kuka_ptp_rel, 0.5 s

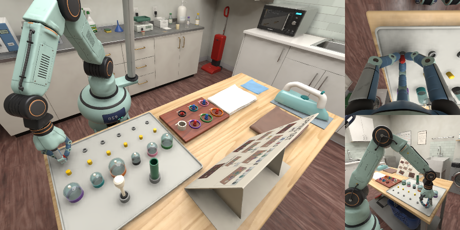R joints 42 20 110 11 44 -109, 318 -299 31, 0 1 -100, 50 87 1, 14, tips 0 -15 147, 13 7 147, -13 8 147. Torso joints 204. Base. Camera 872 -198 588, -60 47 -65, 60 80 4

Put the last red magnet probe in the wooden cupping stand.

PTP_REL {A1 0.08, A2 -0.50, A3 -0.14, A4 -0.11, A5 0.64, A6 0.08}
GRIP(0.0)
SET_thumb({thumb_x 0.0, thumb_y 14.9, thumb_z -9.0})
SET_index({index_x -19.0, index_y -10.8, index_z -14.3})
SET_middle({middle_x 18.8, middle_y -11.1, middle_z -13.4})
